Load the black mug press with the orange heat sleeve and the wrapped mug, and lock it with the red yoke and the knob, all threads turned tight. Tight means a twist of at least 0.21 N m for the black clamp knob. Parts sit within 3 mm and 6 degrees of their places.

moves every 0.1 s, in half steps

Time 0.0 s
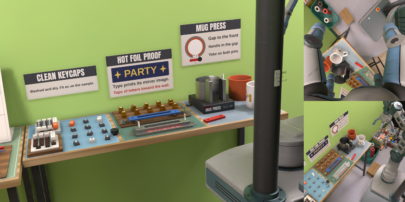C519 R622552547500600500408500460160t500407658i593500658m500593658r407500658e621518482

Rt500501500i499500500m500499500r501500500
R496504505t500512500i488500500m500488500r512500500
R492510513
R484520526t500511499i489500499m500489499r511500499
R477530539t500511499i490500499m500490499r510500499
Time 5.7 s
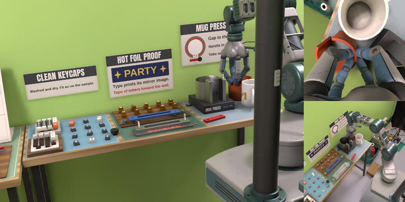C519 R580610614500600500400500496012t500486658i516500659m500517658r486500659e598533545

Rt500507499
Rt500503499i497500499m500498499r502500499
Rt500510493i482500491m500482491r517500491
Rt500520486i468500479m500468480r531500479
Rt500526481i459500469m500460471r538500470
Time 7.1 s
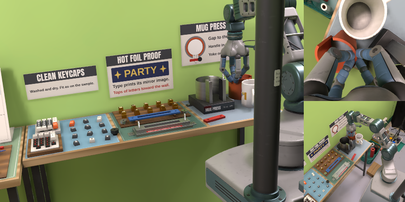C519 R580608614500600500400500496005t500491656i515500657m500515657r490500657e598533545

R494436499
R483420497
R473414497502502499500
R466428495502514499500
R464448494500528500500e475502503
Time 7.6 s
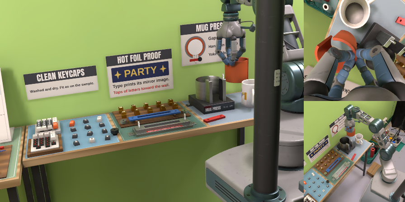C519 R575589613500600500400500500005t500491656i515500657m500515657r490500657e594530544

R465460496500536500500e478500507
R462466496500538500500e470492502
R460470492500540500500e463484497
R455474493499538498500e462488498
R456476495499538498500e467494502
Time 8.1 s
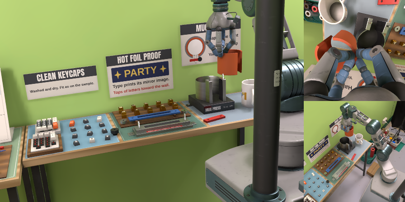C519 R565580612500600500406500534005t500491656i515500657m500515657r490500657e585528544

R456480495500538500500e472500503
R455482493500540500500
R452484493500538500500
R451488494500538500500
R452490493500538500500
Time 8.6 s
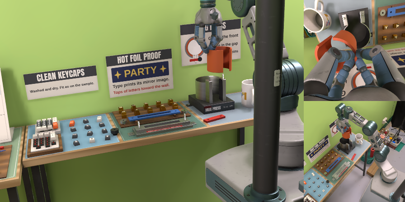C519 R553576610500600500424500564005t500491656i515500657m500515657r490500657e577529545

R452492493502538499500
R452494493502536499500
R461496494500530500500
R475498496500520500500
R489498498500510500500
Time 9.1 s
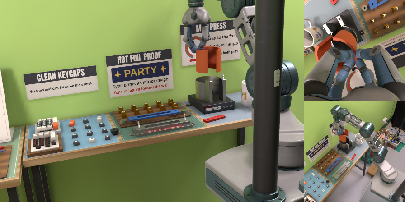C519 R542575608500600500445500583005t500491656i515500657m500515657r490500657e571529545

R497498500500504500500t500523484i461500470m501463472r537500470
Rm501463472
Rm501463472
Rm501463472
R502502496499496498500m501463472
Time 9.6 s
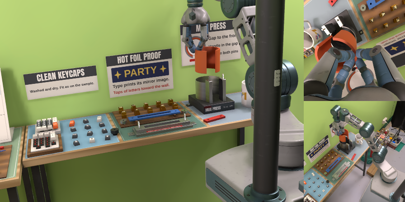C519 R542575608500600500446500584005t500491656i515500657m500515657r490500657e570529545

R505510494499490498500m501463472
R505520494500490500500m502463472
R504530495500494500500m502463472
R500536497500496500500t501523484m502463472
R500538500t501523484m502463472
